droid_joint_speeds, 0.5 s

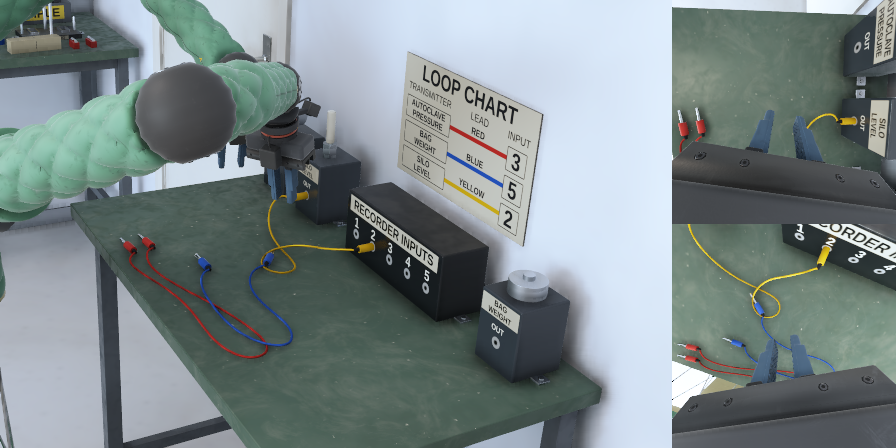R joints -14 118 19 131 108 -64 22, 579 -377 1003, 19 9 -98, 42 -91 0, 20. L joints 121 9 -112 107 -73 85 -24, 642 -112 964, 14 31 -94, 92 -39 1, 28. Torso joints 525. Camera -408 -1695 1704, 59 70 -42, 78 -62 6

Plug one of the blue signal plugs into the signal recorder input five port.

[-0.54, 0.14, 0.14, 0.07, -0.36, 0.59, -0.10, 0.82, 0.09, 0.20, -0.08, 0.16, 0.19, 0.03, 0.51, 0.74, 0.001]
